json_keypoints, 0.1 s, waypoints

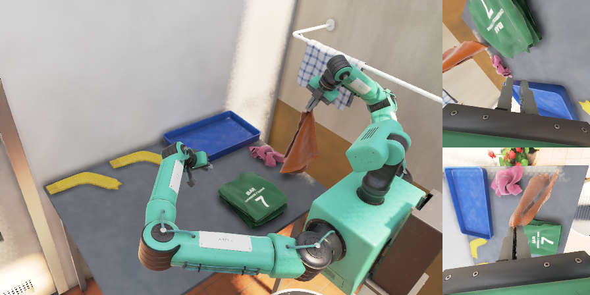R 464 -248 404, 33 2 -95, -94 -14 -33, 3. L 590 162 209, 0 -75 -66, 69 48 -55, 12. Base. Camera -153 866 1100, 55 -57 -61, -67 -74 9
{"right": {"points": [425.3, -251.4, 517.8, 475.1, -246.9, 408.1, 453.6, -250.1, 400.6]}, "left": {"points": [590.3, 252.3, 288.3, 601.4, 170.1, 200.1, 579.3, 154.6, 217.7]}, "base": [0.0, 0.0, 0.000]}

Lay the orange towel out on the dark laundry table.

{"right": {"points": [424.1, -251.8, 517.6, 473.7, -247.2, 407.9, 455.0, -250.0, 401.2]}, "left": {"points": [583.0, 258.8, 283.0, 593.9, 159.8, 214.3, 575.3, 147.0, 237.3]}, "base": [-0.2, -0.1, 0.000]}
